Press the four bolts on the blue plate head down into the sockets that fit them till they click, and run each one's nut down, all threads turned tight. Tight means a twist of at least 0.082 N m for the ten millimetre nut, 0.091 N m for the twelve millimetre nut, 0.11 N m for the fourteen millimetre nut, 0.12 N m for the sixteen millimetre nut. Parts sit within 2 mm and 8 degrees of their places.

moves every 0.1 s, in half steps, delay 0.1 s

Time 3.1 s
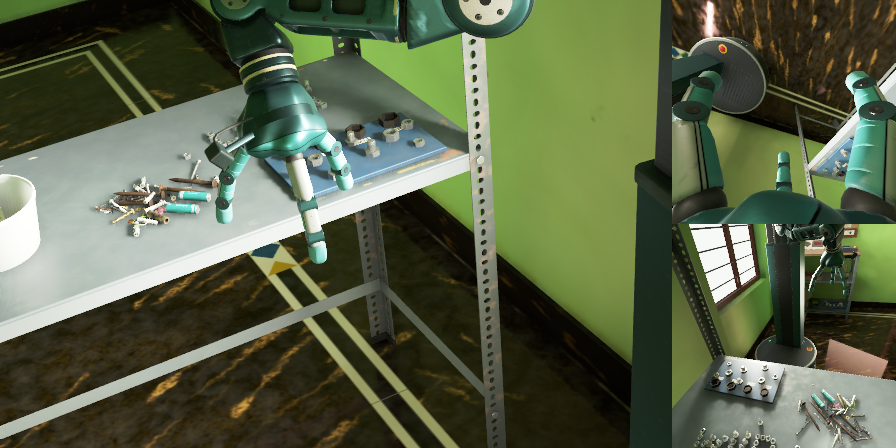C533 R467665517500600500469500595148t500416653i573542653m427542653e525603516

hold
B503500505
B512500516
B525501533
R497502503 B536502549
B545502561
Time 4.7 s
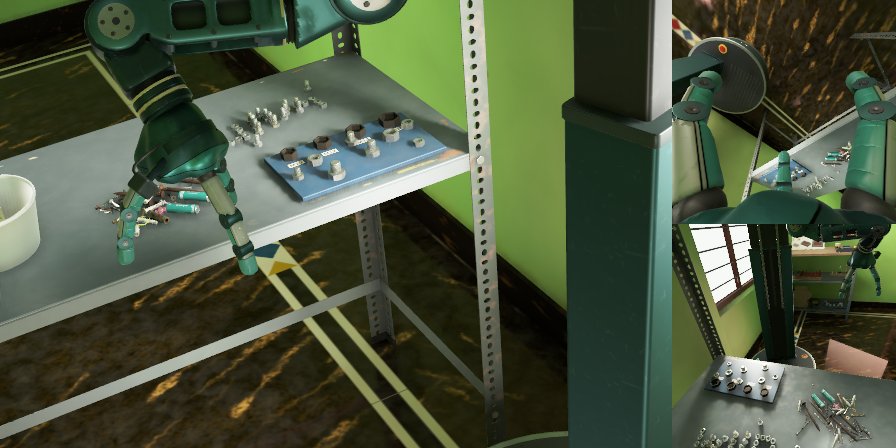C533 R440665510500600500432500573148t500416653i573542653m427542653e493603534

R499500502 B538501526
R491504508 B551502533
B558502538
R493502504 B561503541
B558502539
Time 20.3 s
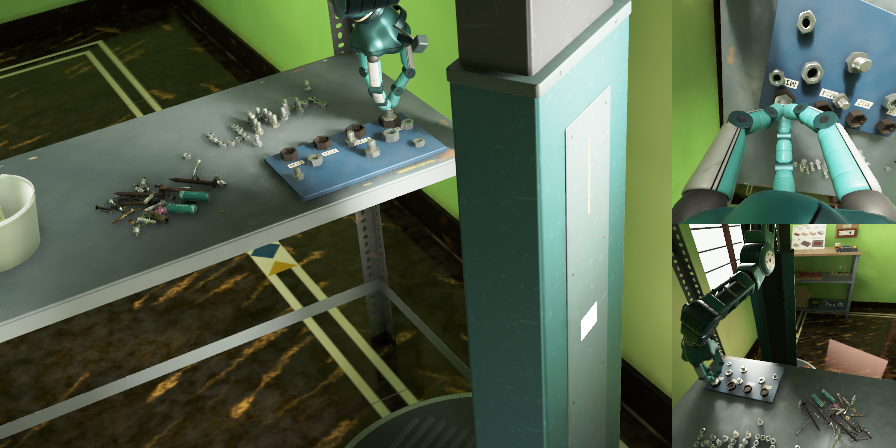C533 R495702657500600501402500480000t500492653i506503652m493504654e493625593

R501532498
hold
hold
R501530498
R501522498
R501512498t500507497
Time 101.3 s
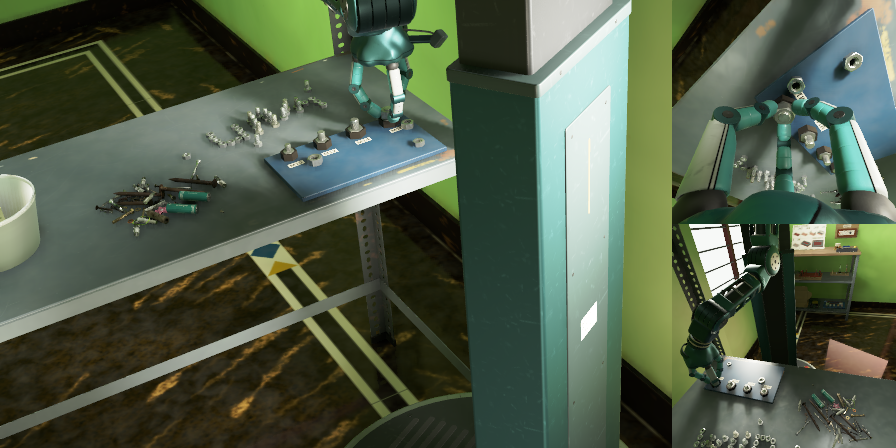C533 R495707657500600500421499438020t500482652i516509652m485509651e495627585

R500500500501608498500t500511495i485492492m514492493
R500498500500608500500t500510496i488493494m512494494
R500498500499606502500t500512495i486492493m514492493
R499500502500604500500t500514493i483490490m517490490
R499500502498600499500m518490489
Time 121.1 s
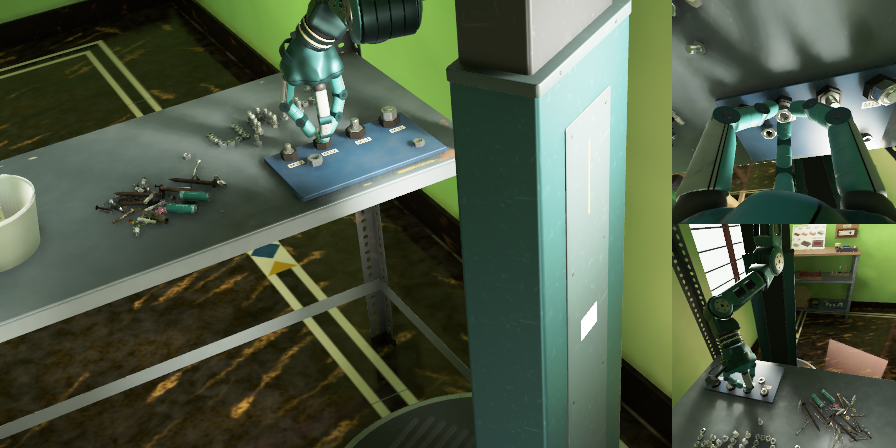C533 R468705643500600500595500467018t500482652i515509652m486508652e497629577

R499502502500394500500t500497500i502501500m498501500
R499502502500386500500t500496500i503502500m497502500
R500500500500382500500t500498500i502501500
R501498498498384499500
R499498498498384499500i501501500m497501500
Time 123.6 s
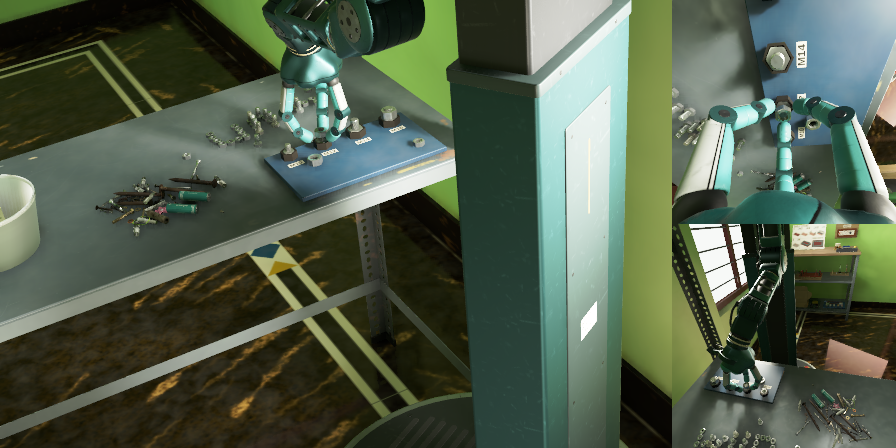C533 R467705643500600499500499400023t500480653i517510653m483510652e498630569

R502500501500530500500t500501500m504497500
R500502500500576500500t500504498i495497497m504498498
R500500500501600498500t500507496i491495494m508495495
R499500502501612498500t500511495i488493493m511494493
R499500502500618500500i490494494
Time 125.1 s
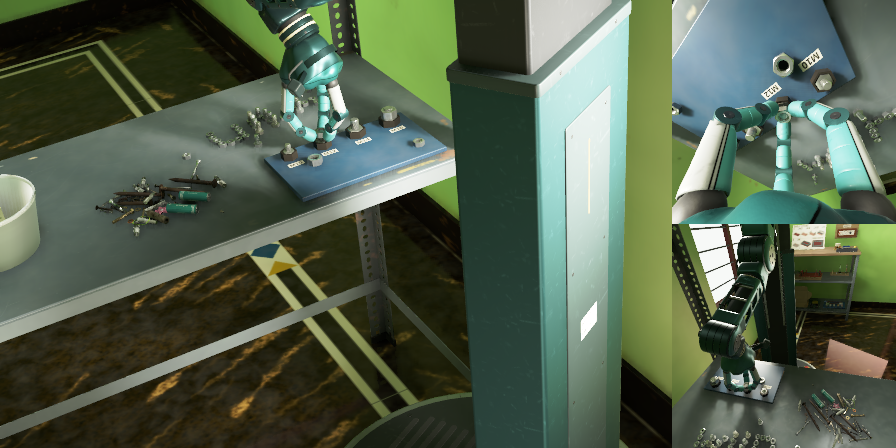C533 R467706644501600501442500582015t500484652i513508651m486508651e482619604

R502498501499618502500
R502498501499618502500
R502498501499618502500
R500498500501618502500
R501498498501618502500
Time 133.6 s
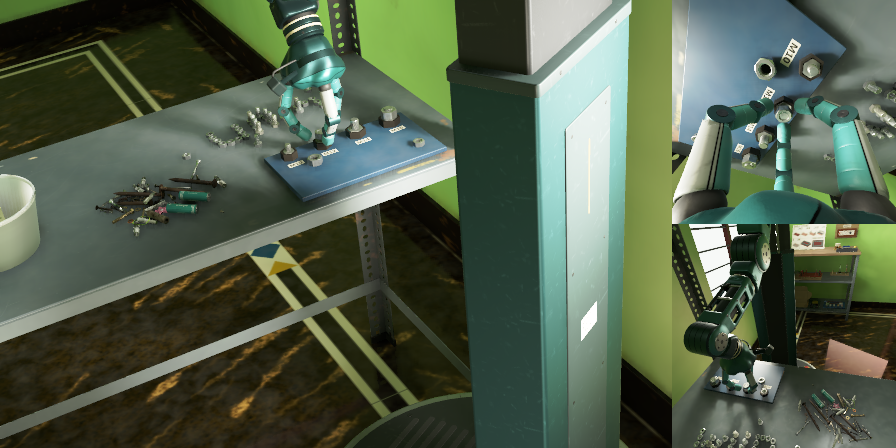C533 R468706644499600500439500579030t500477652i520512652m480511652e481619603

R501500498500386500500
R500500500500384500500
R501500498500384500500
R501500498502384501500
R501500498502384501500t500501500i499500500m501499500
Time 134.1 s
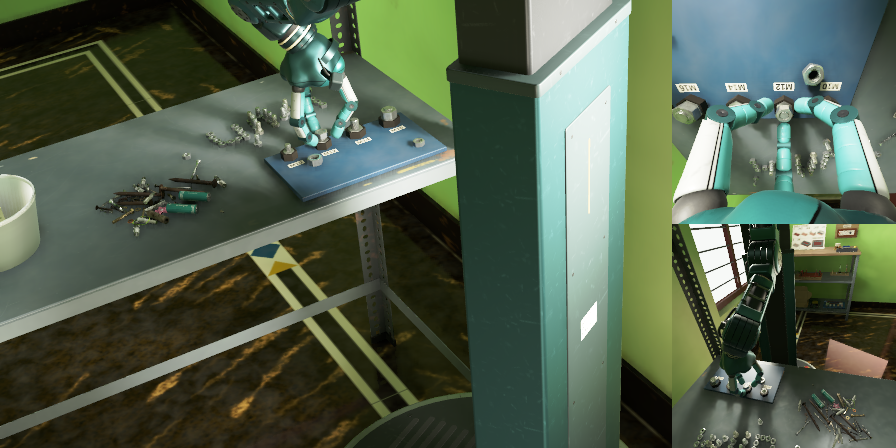C533 R468706644499600499401499487030t500477652i520512652m480511652e485626588

R501500498502388499500t500505500i496498500m504498500
R500500500501394498500
R500500500500426500500t500505500i496498500m504497500
R500500500502468501500t500505500i496497500m504497500
Ri496498500m504498500
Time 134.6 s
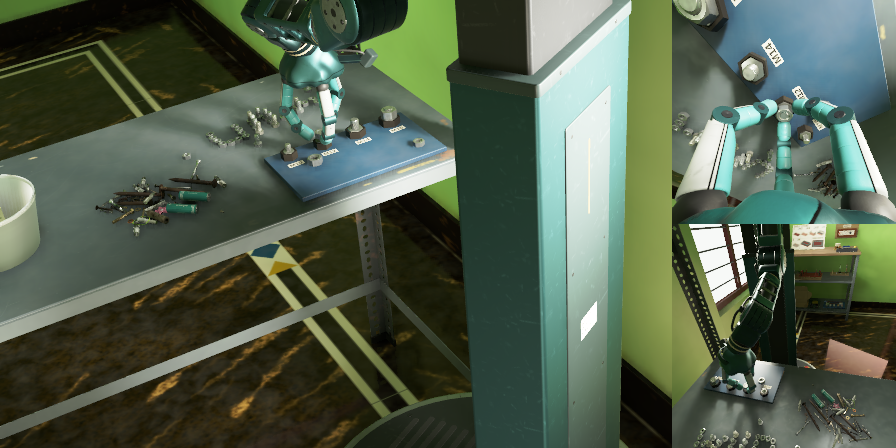C533 R468706644500600500443500418020t500482652i516509652m484509653e492629576

Rt500503499i496498498m504498498
Rt500506497i492495496m508495496
R500500500500522500500t500509495i488493493m512493493
R500500500500552500500
R500500500498582501500
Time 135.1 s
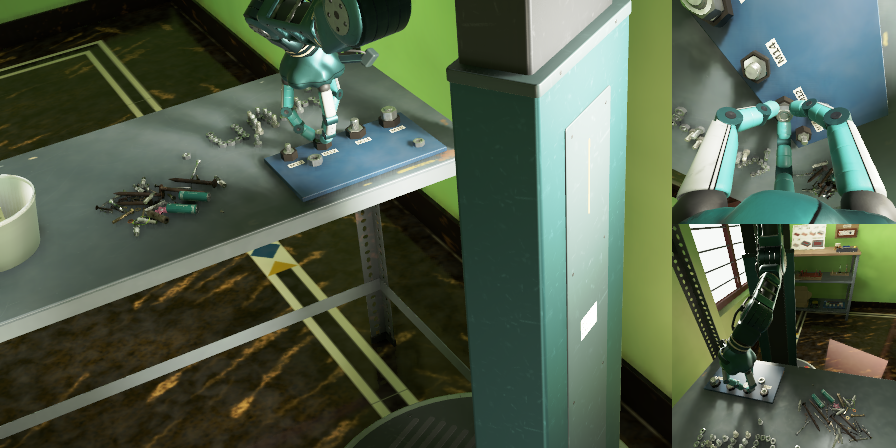C533 R468706644500600501436500423014t500485652i514508652m487508652e491628579

R500500500498602501500
R500500500500612500500i490494494
R500500500501616498500m510494494
R500498500498616499500
R500498500498616499500
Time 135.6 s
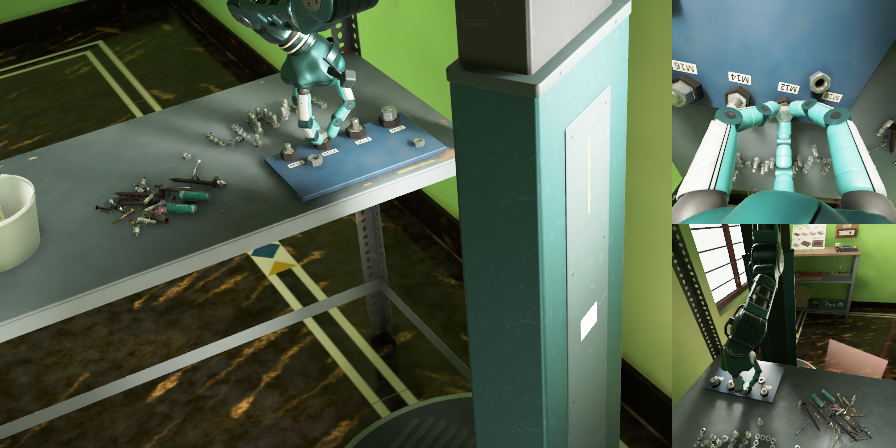C533 R468706644500600501400500507014t500485652i514508651m487508652e482623594

R500500500498616499500
R499498502500616500500
R500498500499616502500
R500498500499616502500
R499498502500616500500
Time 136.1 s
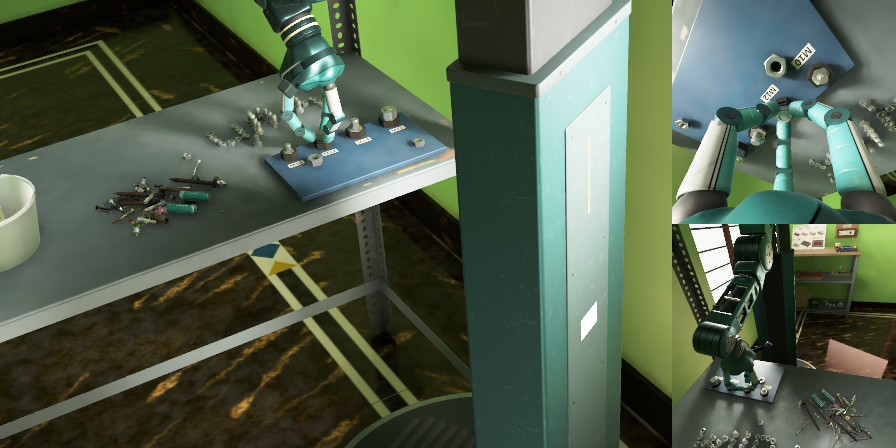C533 R468706644500600500456500590014t500485652i514508651m487508652e484619605

R499500502500616500500
R500500500500616500500
R500498500499616502500
R500498500499616502500
R500500500502616501500
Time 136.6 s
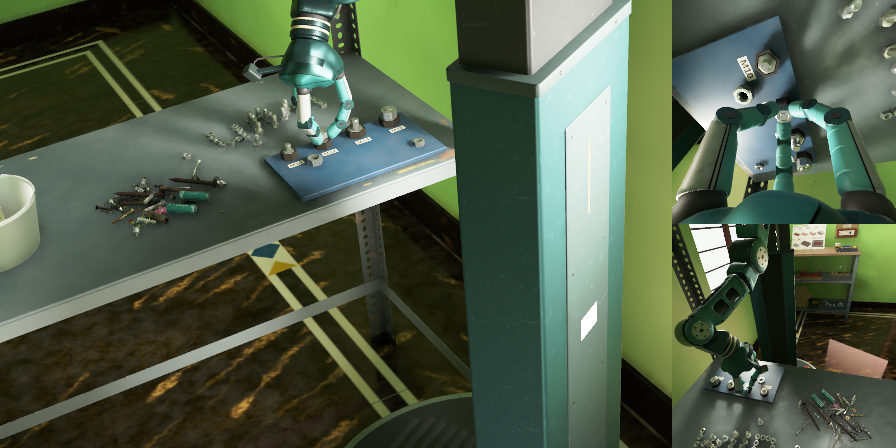C533 R468706644500600500556500583014t500485652i514508651m487508652e492623598

R500500500502616501500
R500498500500616500500
R500498500500616500500
R502500501500616500500
R502500501502610501500
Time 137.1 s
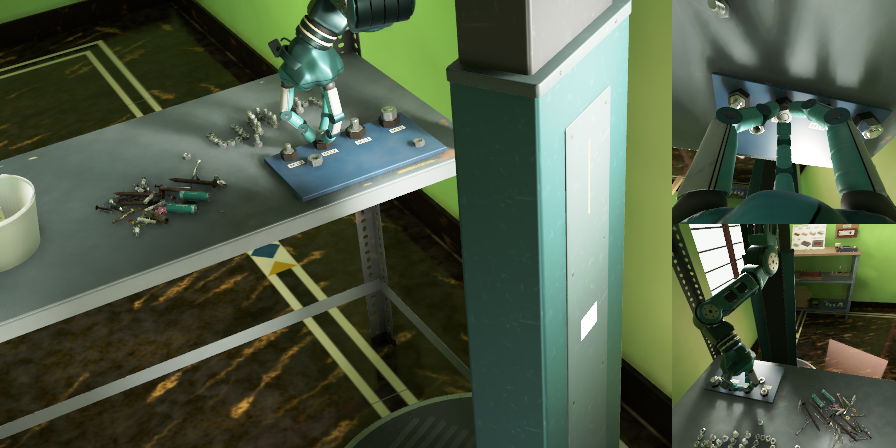C533 R468707644500600499600500494014t500485652i513508651m487508652e497629579

R500498500502606501500
R501500498502598499500t500505498i495496498m506496497
R501500498501588498500t500501500i499500500m501500500
R500498500500552500500t500499500i501500500m499500500
R500500500500490500500t500498500i501501500m499501500
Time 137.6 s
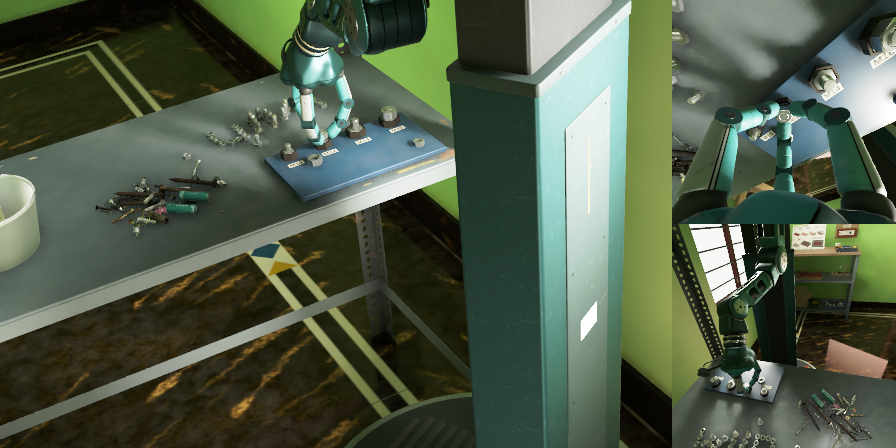C533 R468706644500600500560500420016t500484652i514508652m486508652e498630570

R501500498500442500500t500498499i502501499m498501499
R500500500500414500500t500497499i502501499
R500500500499396502500t500496500i503502500m497502500
R499500502499386502500
R499500502500384500500
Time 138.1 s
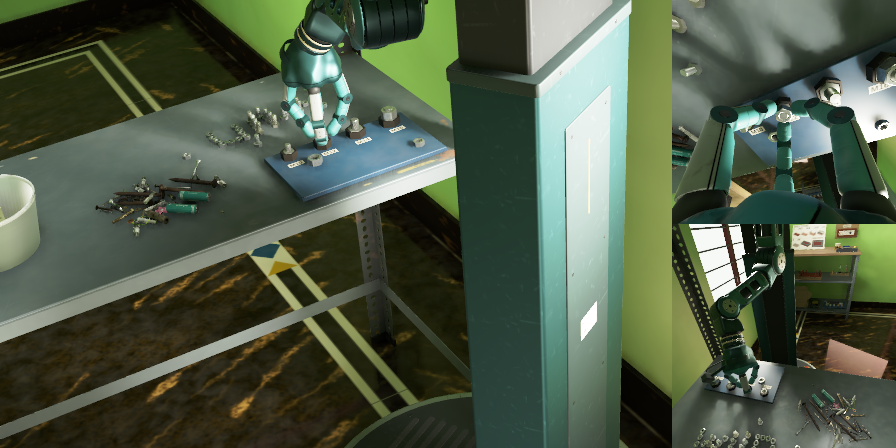C533 R468706643500600500596500472023t500479652i517510651m483510652e497629578

R499500502500384500500t500499500i502501500m498501500
R500500500500384500500t500499500
R499498502500382500500i502501501m498501501
R500498500498382499500
R500500500498384499500
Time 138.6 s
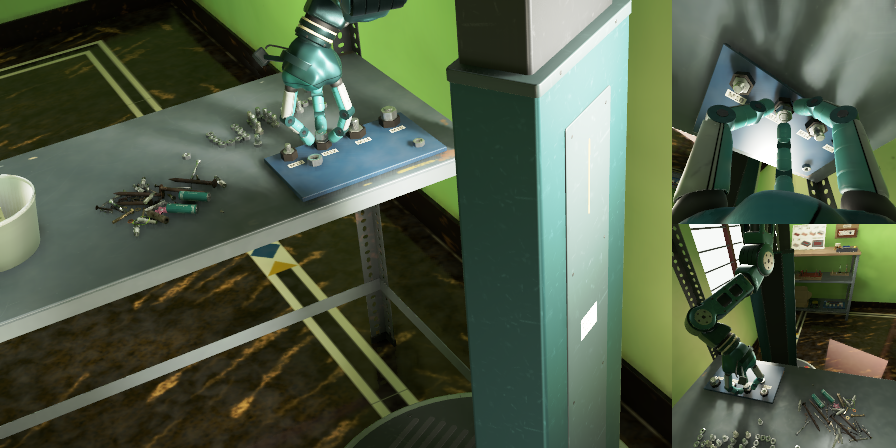C533 R468706644500600501572499569028t500478652i519511652m481511652e492624597

R500500500498384499500t500499500
R499500502500384500500
R498498499500386500500
R498500499501384498500
R498500499501384498500
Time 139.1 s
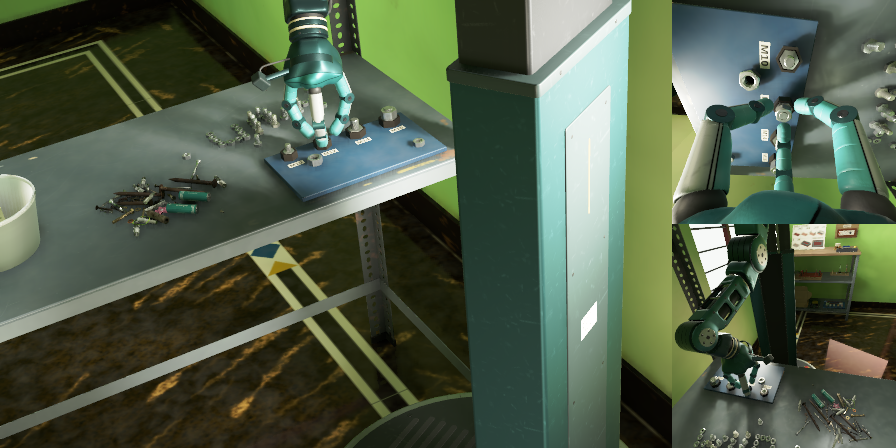C533 R468706644499600500477500597030t500477652i520512653m480512653e484619605

R498500499500384500500
R500500500500384500500
R501500498501384498500
R501500498501384498500
R501500498500384500500
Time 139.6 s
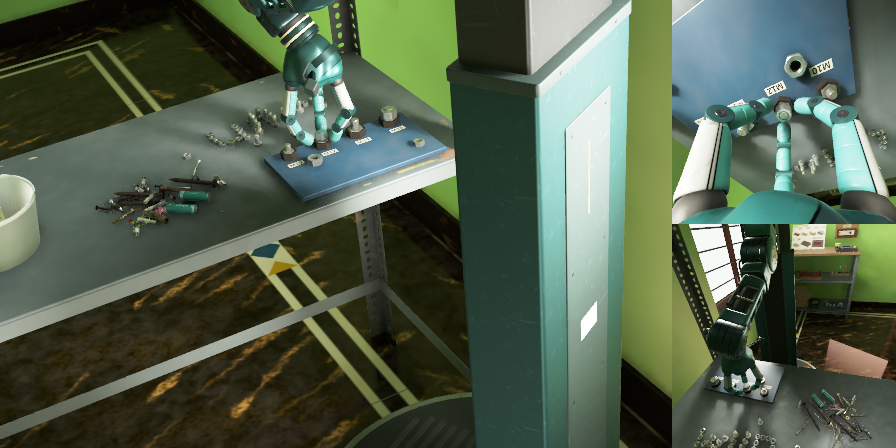C533 R468706644500600500404500529030t500477652i520512653m480512653e482623595

R500500500500384500500
R501500498500384500500
R501500498502386501500i499499500m502499500
R501500498502388501500t500506501i495497500m505497500
R501500498502394501500t500509501
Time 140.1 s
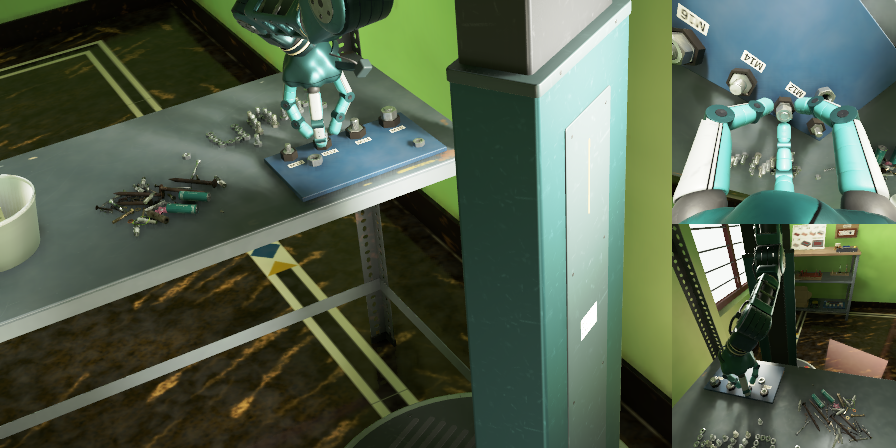C533 R468706644500600500427499432029t500477652i520511653m480511653e491628578

R502500501502452501500t500504500i495497500m505497500
R502500501502530501500t500503499m502499499
R498500499500586500500t500504498i495497498m505497498
R498502499498608499500t500507497i492495495m509495495
R499500502498616499500t500509496i490494494m511494494
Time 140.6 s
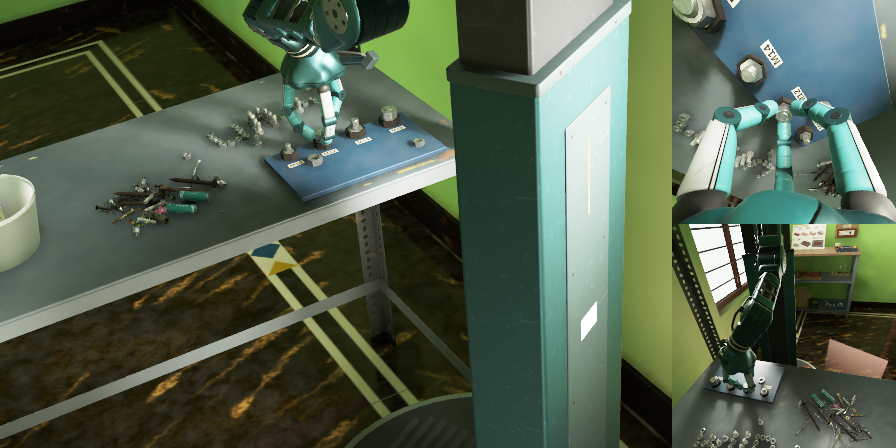C533 R468706643499600500424500436017t500483652i514508653m485509653e489628582

R499500502500618500500t500509496i490494494m511493494
R499498502500618500500t500509496i489494494
R499498502498618499500
R499498502498618499500
R499498502498618499500
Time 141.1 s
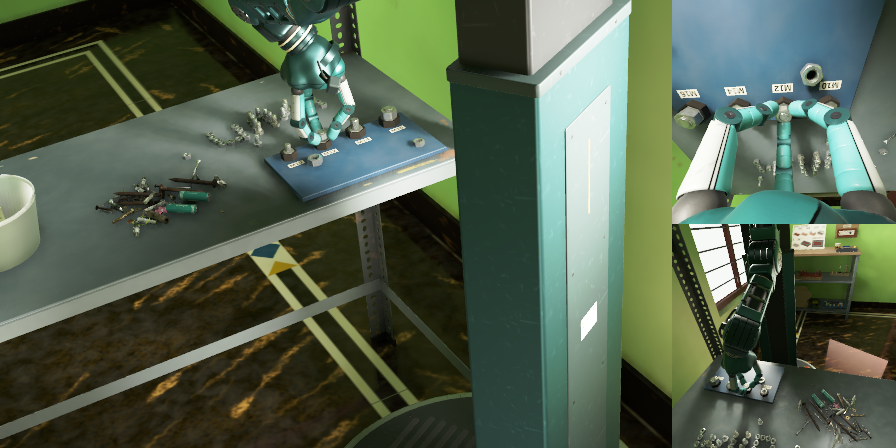C533 R468707644500600501406500534015t500484652i514508652m486508652e481621598

R500498500498616501500
R500498500499616502500
R502498501499618502500
R502498501499618502500t500508496i491495495m510494495
R500498500499616502500
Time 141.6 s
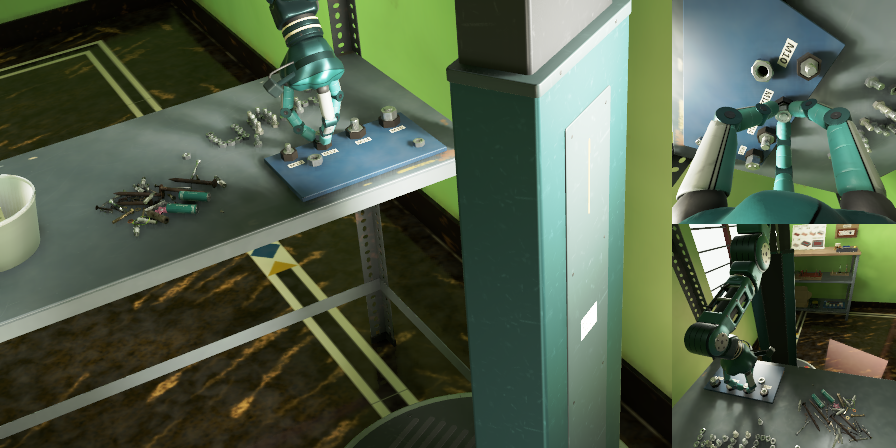C533 R468707644500600501482499598015t500484652i514508652m486508652e486619605

R500498500499616502500t500509496i490494495m511494495
R502498501499618502500m511494494
R502498501499616502500
R500498500500616500500
R500500500500616500500
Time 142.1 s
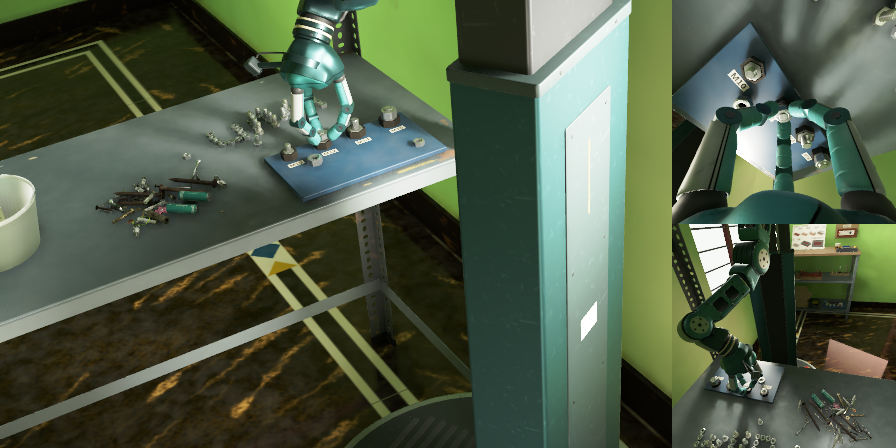C533 R468707644500600500576500565015t500484652i513508652m486508652e494625593

R500498500502616501500
R502498501502616501500
R501498498502616501500
R501500498500616500500t500509496i491495495m511494494
R501500498500608500500t500504498i496498498m505497498
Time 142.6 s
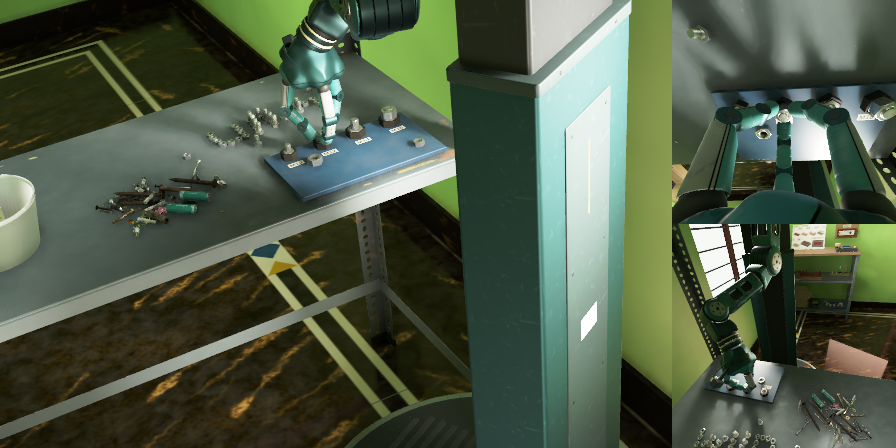C533 R468707644500600500594500467015t500484652i513508652m486508652e497629575

R501500498502594501500t500499500i501500500m499500500
R500498500502572501500m498501500
R498498499502538501500t500498500i502501500m498501500
Rt500498500i502501500m498501500
Rt500496500i503502500m497502500
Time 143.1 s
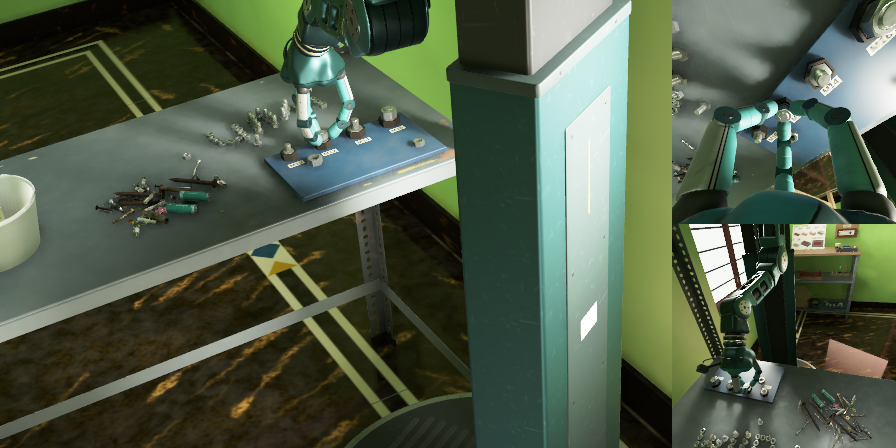C533 R468706644499600500558501418020t500482652i515509652m484509652e498630569

Rt500496500i504503500m496502500
hold
R501502498498494499500t500498500
R502502499498470499500
R502500501500442500500
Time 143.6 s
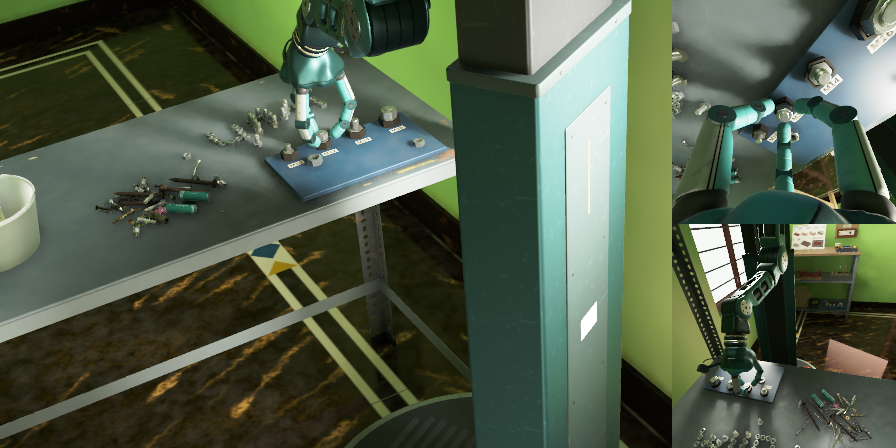C533 R468707643500600500561500421029t500477652i520511652m480512652e498630570

R499500502500416500500
R499498502500400500500
R499500502500388500500
R499500502502384501500
R499500502500384500500
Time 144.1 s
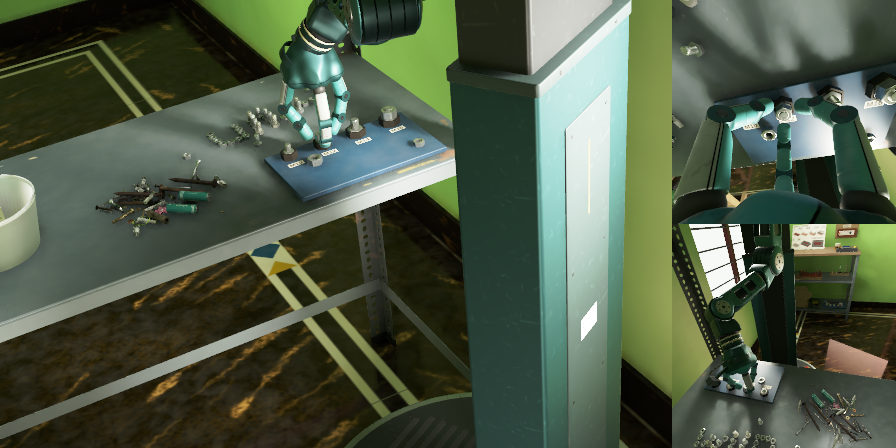C533 R468707643500600500600500491030t500477653i520512652m480512652e496628582

R501500502500384500500
R501498502498384499500
R500498500498384499500
R498500499498384499500
R500500500498384499500
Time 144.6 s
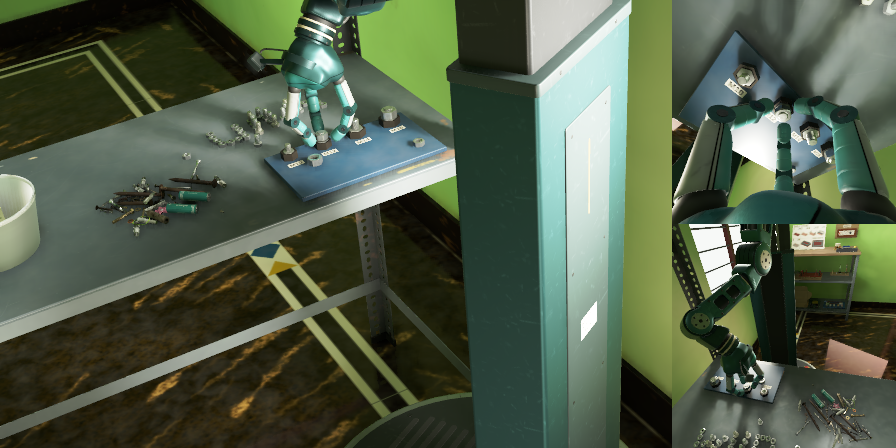C533 R468707644500600501558500582030t500477653i520512652m480512652e491622600

R500500500500384500500
R498500499500384500500
R498500499500384500500
R498498499501384498500
R501500498501384498500
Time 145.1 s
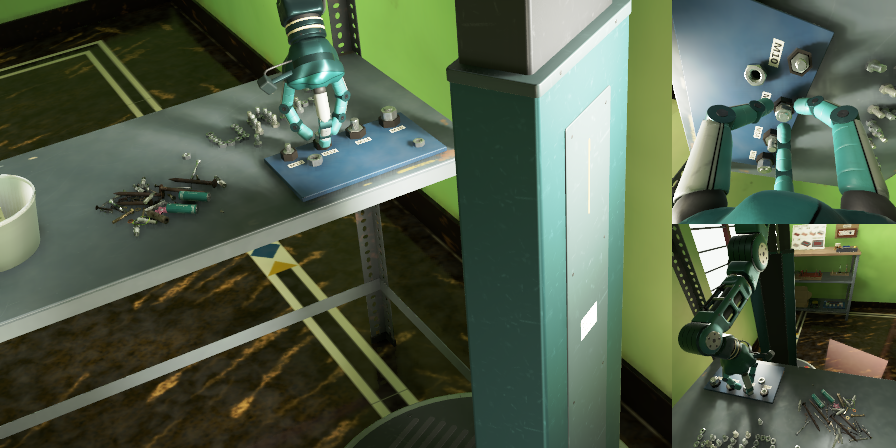C533 R468707644499600500459500591030t500477653i520512652m480512652e482619605

R500500500500384500500
R500500500500384500500
R498500499501384498500
R501500498501384498500
R501500498500384500500
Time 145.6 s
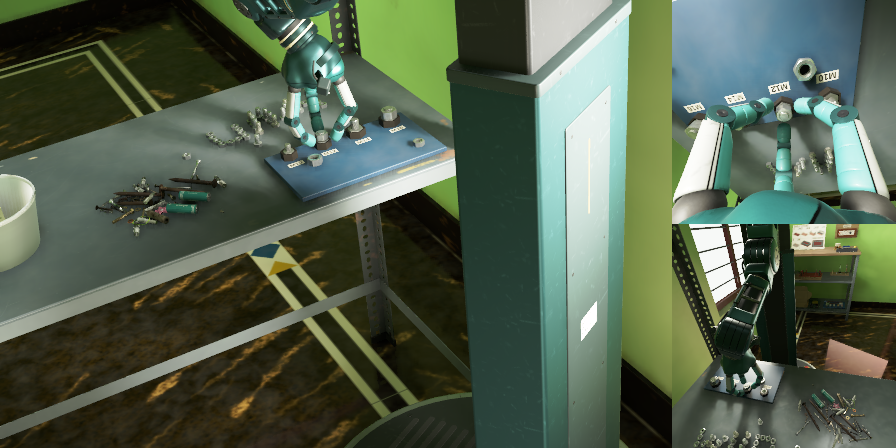C533 R467707644500600500400500510030t500477653i520512652m480512652e483624592

R501500498500384500500
R501500498502384501500
R502500499502386501500
R502500499502388501500t500502500i499499500m502499500
R501500498502400501500t500505500i496498500m504498500
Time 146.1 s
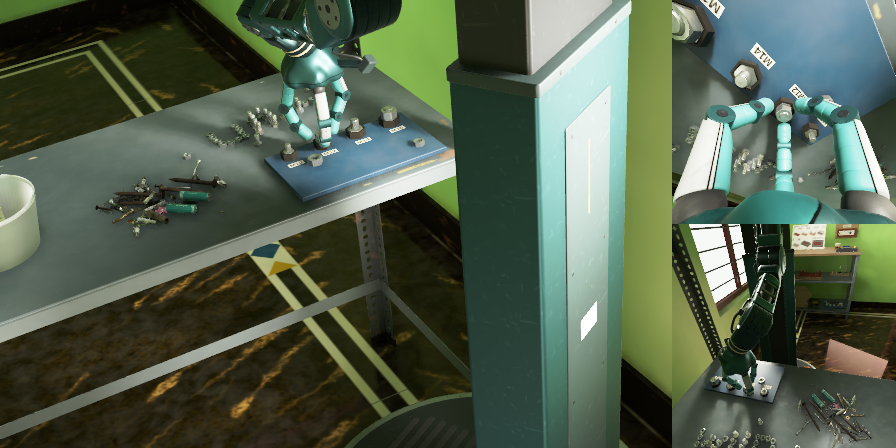C533 R468707644500600500441500419030t500477653i520512652m480512652e493629576

R500500500502424501500t500505500
R500500500500486500500t500505500i496498500m504498500
R500500500500554500500t500505500i496498500m504497500
R498500501500596500500i496498500m504498500
R500502500500612500500t500503498i497498498m503498498
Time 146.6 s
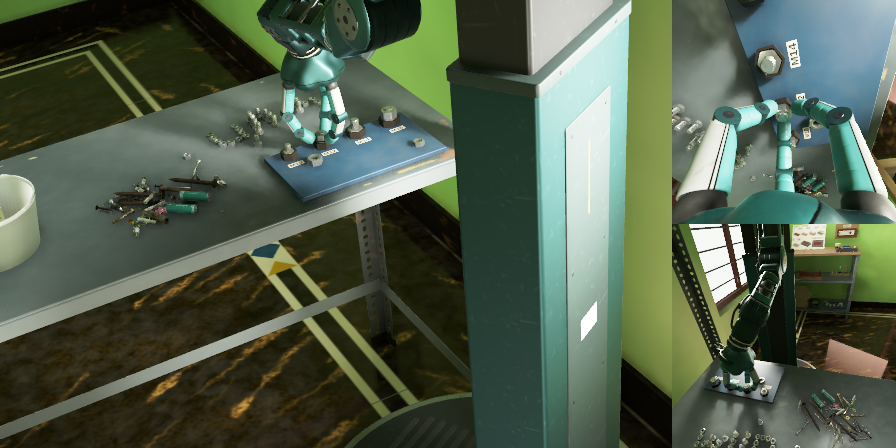C533 R468706644500600500454500411019t500483653i515509652m485509653e493629576

R500502500500616500500t500506497i493496496m507496496
R500500500500616500500t500509495i489494493m511494493
R500498500498616499500
R500498500498616499500i490494495
R500498500498616499500t500507496i492496496m509495495
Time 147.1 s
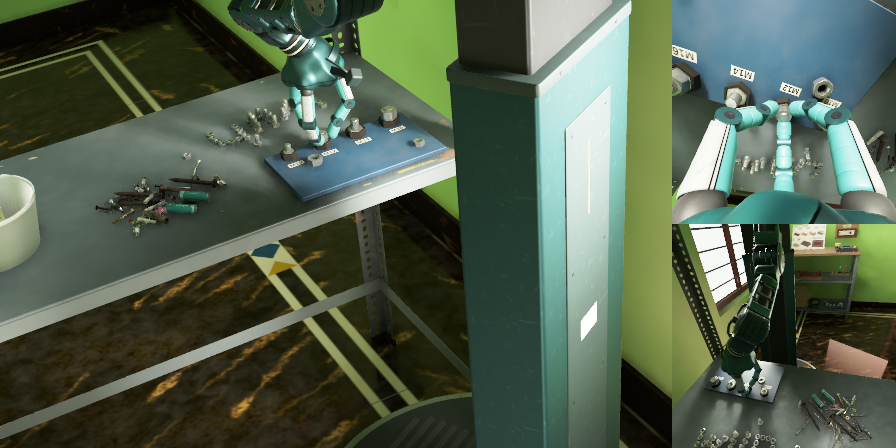C533 R468707644499600500400500494016t500484652i514508651m486508652e483624592

R500498500500616500500t500506497i495497497m507496496
R502498501500616500500m507496497
R502498501498616499500t500507497i494496497m508495496
R502498501498616501500t500508497i492495496m509494496
R502498501500616500500t500508496i490494495m511494494
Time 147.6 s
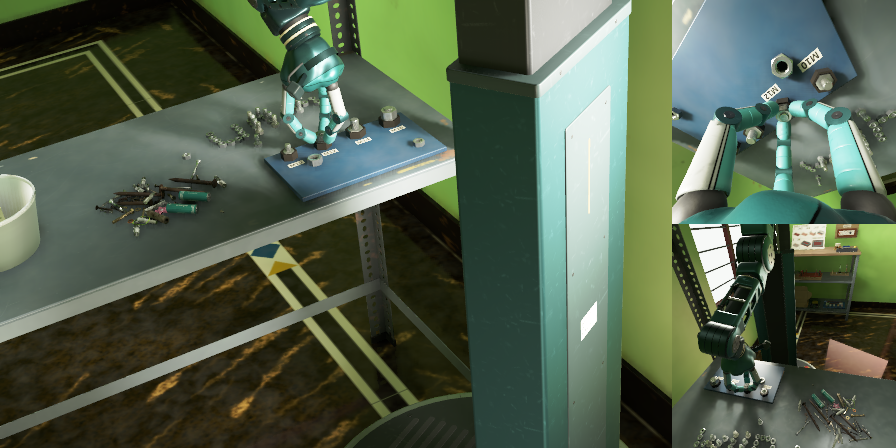C533 R468707644500600500445500583016t500484652i514508651m486508652e483618605

R500498500500616500500
R500500500500616500500
R502498501499616502500t500508496
R502498501501616502500
R501500498502616501500
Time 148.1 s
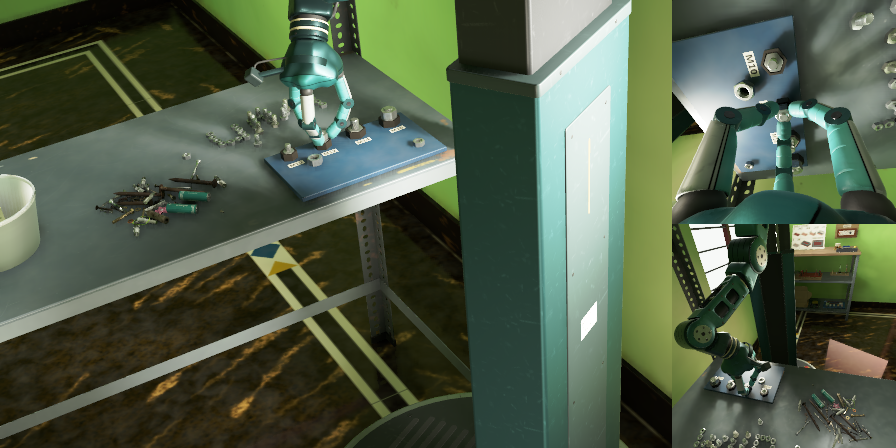C533 R468707644500600500544500590015t500484652i514508651m486508651e491622600

R500500500500616500500
R500500500500616500500
R501498498502618501500
R501498498502618499500
R501498498502616499500t500507497i492495496m508495496
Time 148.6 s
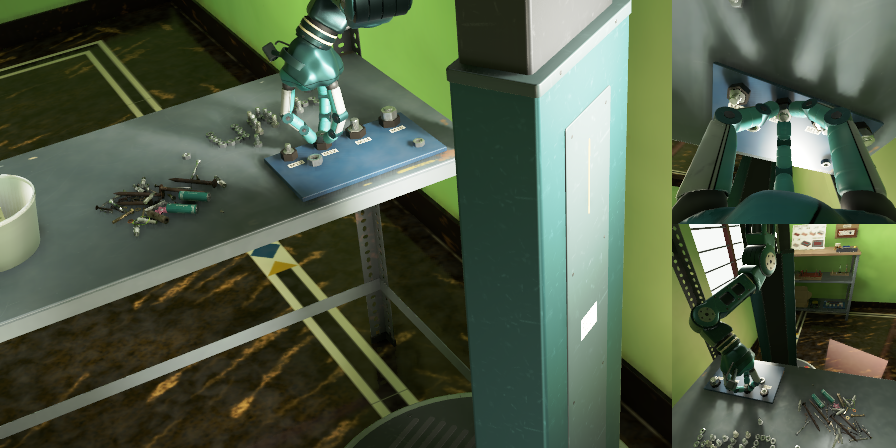C533 R468707644500600499600500508016t500484652i514508652m486508651e496628582

R501498498502610501500t500502499i497498498m503498499
R501498498502594501500t500499500i500500499m499500500
R502498501502526499500i501500500m499501500
R502500501502448499500t500498500i501501500m498501500
R501500502502402499500t500498500i502501500m497502500
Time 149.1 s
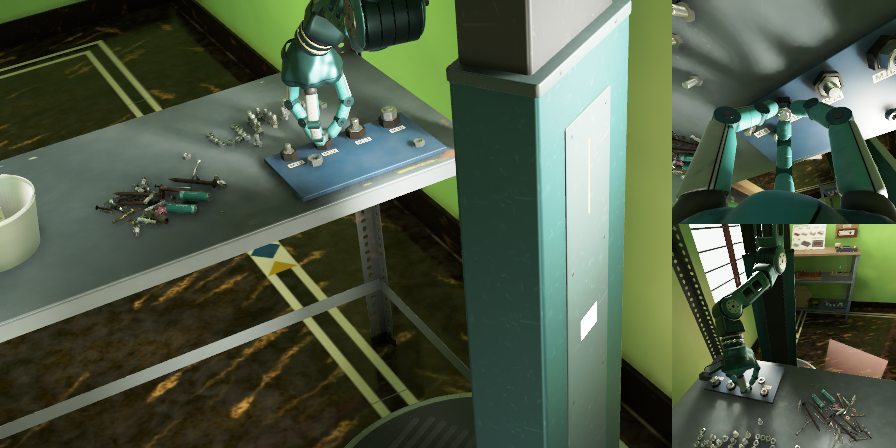C533 R468707643500600499586500449018t500482652i516509652m486508651e497629575

R499500502502388501500t500497500i503502500m497502500
R499500502502382501500
R500500500500382500500t500498500m498501500
R500498500498384499500t500498500i501501500m498501500
R500498500498384499500i501501501m498501501
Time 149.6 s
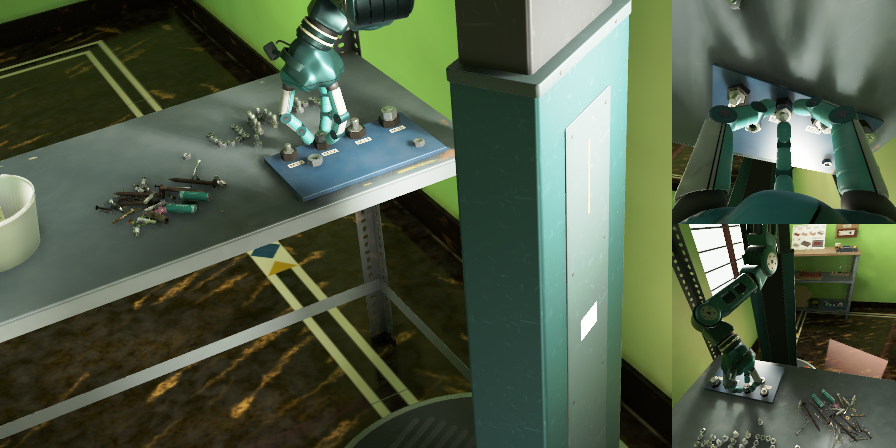C533 R468707643500600501589500546025t500479652i518511652m482510651e494626592

R499500502500384500500m498501501
R499500502500384500500
R498500499498384499500t500499500i501500500
R498498499499384498500
R498498499501384498500
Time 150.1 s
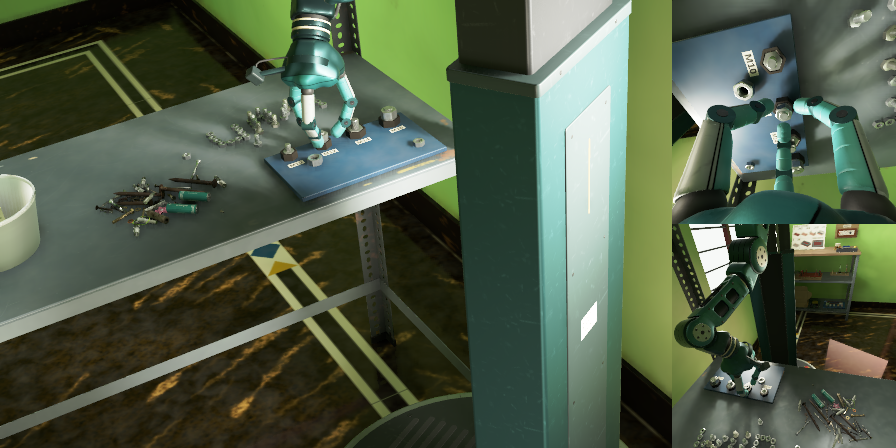C533 R468707644500600500505500600029t500477652i520511653m480511652e486619605

R498500499500384500500
R500500500500384500500
R500500500500384500500
R501500498500384500500
R500500500500386500500
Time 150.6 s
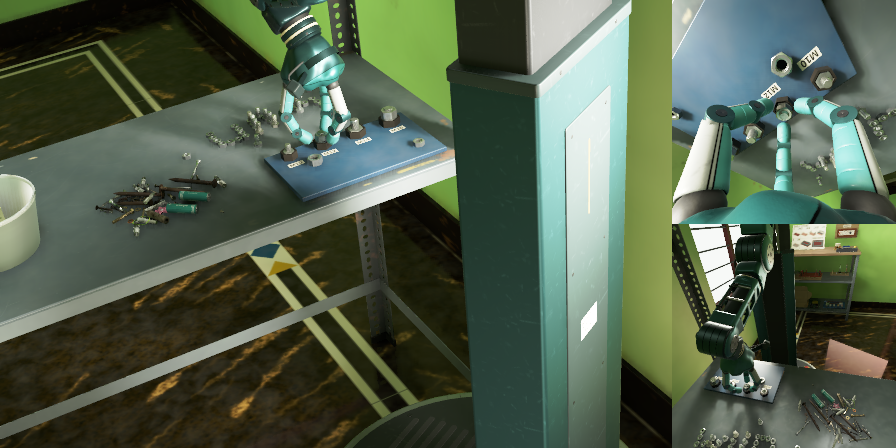C533 R468707644499600500416499554030t500477652i520512652m480511652e481621599

R501500498501384498500
R501500498502384499500
R501500498502384501500
R501500498500384500500
R501500498500386500500
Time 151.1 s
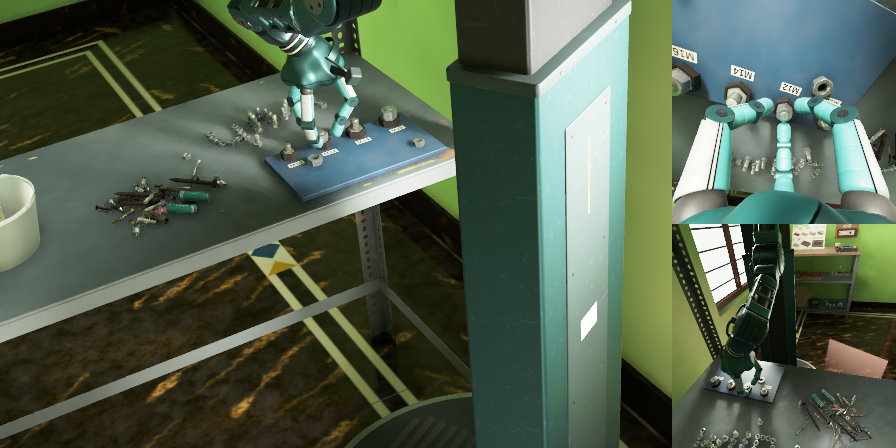C533 R468707644499600500411499455030t500477652i520512652m480511652e488627583

R501500498502386501500t500502500i498499500m502499500
R500500500502388501500t500504500i496497500m504498500
R500500500502398501500t500504500
R502500501502432501500t500504500i496497500m504498500
R502500501t500504500i495497500m504498500
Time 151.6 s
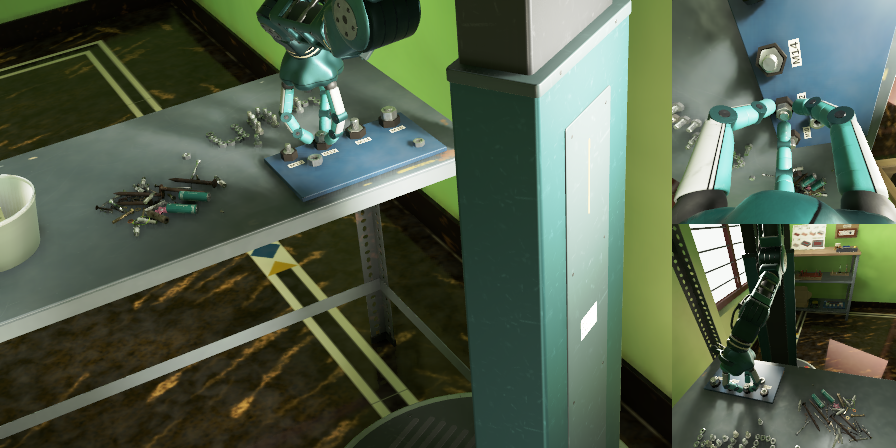C533 R468706644500600500486500401022t500480652i517510653m483510652e497630571

Rt500504500m504498500
Rt500501500i498499499m502499499
R500500500500502500500t500503498i495497497m505497497
R500500500500520500500t500506496i490494494m510494494
R500500500500542500500t500510495i486492492m514492492
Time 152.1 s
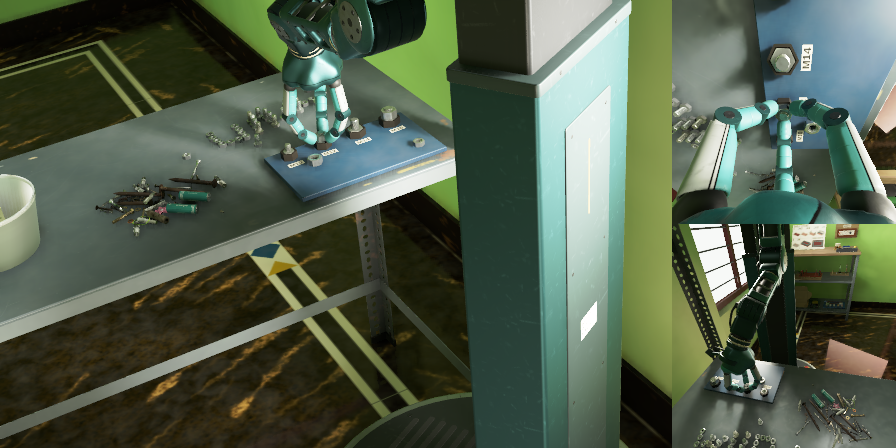C533 R468707643500600500490500401017t500483652i514508652m485508652e496630571

R500500500500568500500
R500500500500590500500
R499500502500602500500t500511495i485492491m516491491
R499500502500604500500t500512494i485491491m516491491
R499500502498602499500t500513494i484491490m517490490
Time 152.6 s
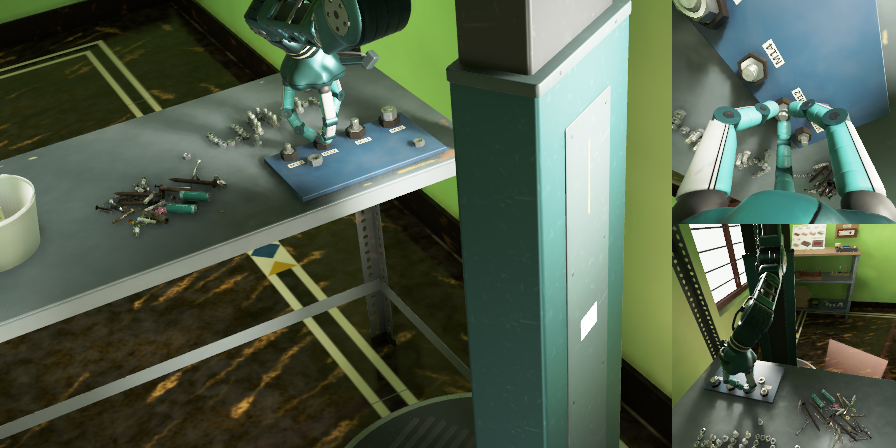C533 R468707643499600500427500431014t500484651i512507651m486508652e489628580

R499500502498600499500
R499500502498598499500
R501500502500596500500
R501500502500594500500
R502500501498590499500
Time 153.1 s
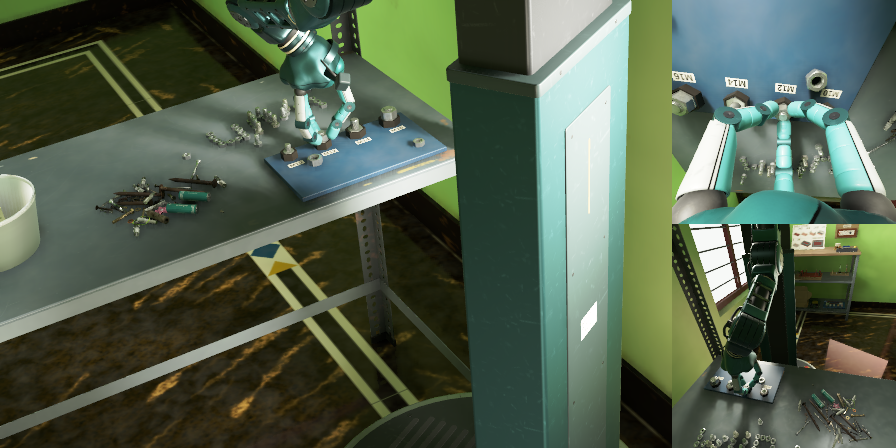C533 R467707643500600501401500512015t500484652i512507651m486508652e482623595

R502500501498586501500m518489488
R501500502498582501500
R502500501498564499500
R502498501500544500500t500510495i487492492m514492492
R502500501499526502500t500504498i494497497m506496497
